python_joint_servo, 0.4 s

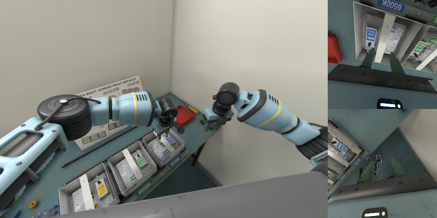R joints 65 54 -53 112 74 -103 49, 418 -296 198, 0 1 -100, 0 -100 -1, 46. L joints 98 -2 -107 75 -94 77 -69, 457 -55 135, 10 8 -99, -53 85 2, 42. Torso joints 507. Base. Head -8 42. Camera 111 -11 639, 74 -10 -67, -14 -99 0
right.servo_j([1.134, 0.943, -0.921, 1.954, 1.297, -1.803, 0.862])
right.gripper.move(0.046)
left.servo_j([1.710, -0.041, -1.860, 1.314, -1.649, 1.343, -1.203])
left.gripper.move(0.042)
torso.move(0.507)
base.move(0.000, 0.000, 0.000)
head.move(-0.140, 0.732)

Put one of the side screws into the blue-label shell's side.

right.servo_j([1.133, 0.945, -0.920, 1.955, 1.298, -1.802, 0.862])
left.servo_j([1.710, -0.042, -1.860, 1.313, -1.649, 1.343, -1.202])
base.move(-0.024, -0.011, 0.104)
head.move(-0.141, 0.730)
